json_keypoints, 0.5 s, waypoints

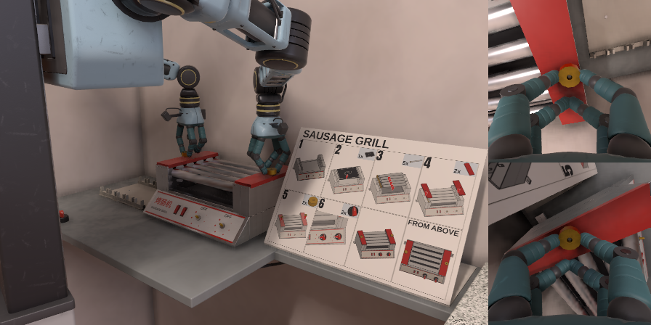R 486 89 161, 0 0 -100, -98 20 0, 20, tips 17 -18 130, 19 18 131, -19 4 126, -19 -5 126. L 422 380 161, 0 0 -100, 0 100 0, 20, tips 20 18 130, 19 -18 130, -19 -5 126, -19 4 126. Base. Camera -187 -763 445, 56 79 -24, 82 -58 -1
{"right": {"points": [485.7, 88.4, 280.8, 505.1, 84.5, 160.8, 466.1, 92.5, 160.8], "thumb": [17.4, -17.6, 129.6], "index": [18.6, 18.4, 130.7], "middle": [-18.6, 4.2, 125.9], "ring": [-18.6, -5.0, 126.0]}, "left": {"points": [421.2, 379.8, 281.0, 421.6, 400.0, 161.1, 421.7, 360.4, 160.9], "thumb": [20.3, 17.5, 129.9], "index": [18.6, -18.2, 130.3], "middle": [-18.6, -5.0, 125.9], "ring": [-18.6, 4.2, 126.1]}, "base": [0.0, 0.0, 0.000]}

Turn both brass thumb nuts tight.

{"right": {"points": [488.4, 88.2, 281.8, 499.8, 84.7, 161.8, 477.0, 92.2, 161.8], "thumb": [18.8, 16.5, 109.3], "index": [18.6, -30.6, 90.6], "middle": [-18.6, -29.4, 96.2], "ring": [-18.6, 28.8, 95.9]}, "left": {"points": [421.2, 379.1, 281.8, 420.7, 392.0, 161.9, 420.4, 367.3, 161.7], "thumb": [18.4, -17.2, 108.5], "index": [18.6, 29.4, 92.6], "middle": [-18.6, 28.2, 96.6], "ring": [-18.6, -29.0, 95.8]}}
